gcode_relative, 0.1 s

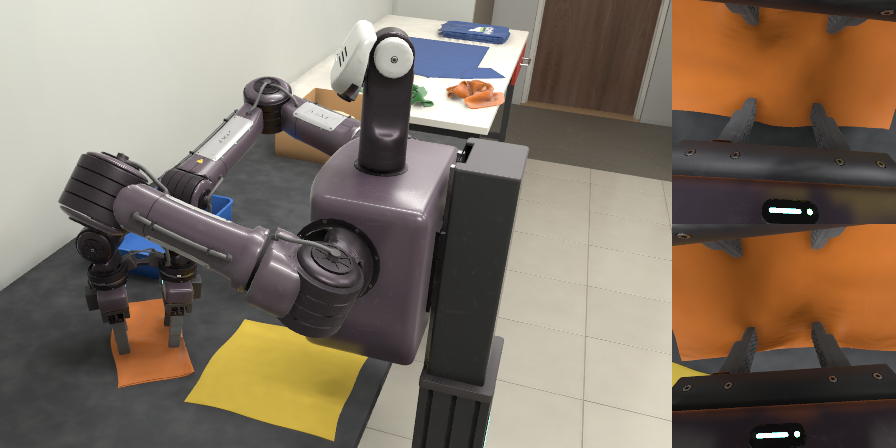R 430 -20 15, 9 6 -99, 58 -82 0, 60. L 504 32 15, -8 -6 -99, -58 81 0, 60. Base. Camera -170 1008 845, 24 -86 -45, -95 -30 6

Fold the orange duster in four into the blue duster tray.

T1 G91 G1 X-0.2 Y-0.5 Z-0.1 A-0.2 B-0.1 C0.2 S49.8
T2 G91 G1 X-0.1 Y-0.2 Z-0.3 A-0.1 B-0.1 C-0.1 S50.3
